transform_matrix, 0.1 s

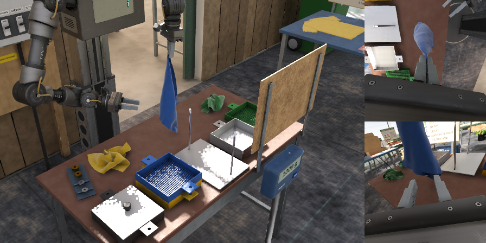R 322 -64 146, 75 65 -12, 66 -75 0, 37. L 426 57 390, -2 -6 -100, -97 24 0, 2. Base. Camera 1512 -998 1049, -58 60 -55, 72 70 1
right matrix: 0.093 0.657 0.749 0.322 0.078 -0.754 0.652 -0.064 0.993 -0.002 -0.121 0.146; gripper: 0.037
left matrix: -0.239 -0.971 -0.020 0.426 -0.969 0.239 -0.064 0.057 0.067 0.004 -0.998 0.390; gripper: 0.002
base: 0.000 0.000 0.000

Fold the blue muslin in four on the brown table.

right matrix: 0.096 0.623 0.776 0.324 0.073 -0.782 0.619 -0.061 0.993 -0.003 -0.121 0.146
left matrix: -0.092 -0.996 -0.010 0.429 -0.994 0.092 -0.066 0.055 0.067 0.004 -0.998 0.390; gripper: 0.000
